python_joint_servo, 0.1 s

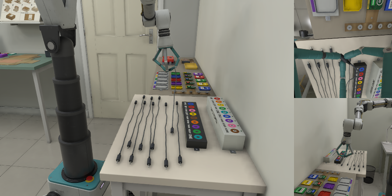R joints 86 -17 -118 84 80 -69 129, 447 256 120, 15 -6 -99, 91 -39 16, 10, tips 0 -13 165, 9 5 166, -10 5 166. Torso joints 514. Base. Camera 611 -817 426, -24 90 -38, 97 25 0
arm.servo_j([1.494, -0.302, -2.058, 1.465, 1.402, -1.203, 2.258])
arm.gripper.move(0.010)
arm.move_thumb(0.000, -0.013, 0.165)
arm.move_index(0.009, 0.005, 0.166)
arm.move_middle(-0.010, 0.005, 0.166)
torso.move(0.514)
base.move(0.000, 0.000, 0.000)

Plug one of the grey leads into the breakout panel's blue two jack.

arm.servo_j([1.479, -0.318, -2.048, 1.454, 1.367, -1.227, 2.240])
arm.gripper.move(0.000)
arm.move_thumb(0.000, -0.006, 0.162)
arm.move_index(-0.002, 0.000, 0.160)
arm.move_middle(0.000, 0.001, 0.160)
torso.move(0.513)
